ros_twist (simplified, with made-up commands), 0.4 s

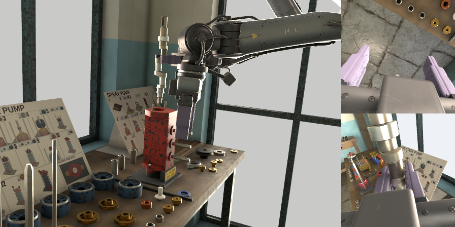R 307 -103 424, 77 64 -1, 64 -77 0, 25. L 198 276 274, 5 7 -100, -7 -100 -7, 94. Base. Camera 174 1028 452, 8 -98 -18, -99 -9 7

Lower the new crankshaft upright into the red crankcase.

right_twist: {linear: {x: -0.002, y: -0.002, z: -0.026}, angular: {x: 0.02, y: -0.01, z: 0.00}}
right_gripper: {position: 0.000}
left_twist: {linear: {x: 0.007, y: -0.030, z: 0.013}, angular: {x: -0.01, y: -0.02, z: -0.09}}
left_gripper: {position: 0.054}
cmd_vel: {linear: {x: 0.000, y: 0.000}, angular: {z: 0.000}}
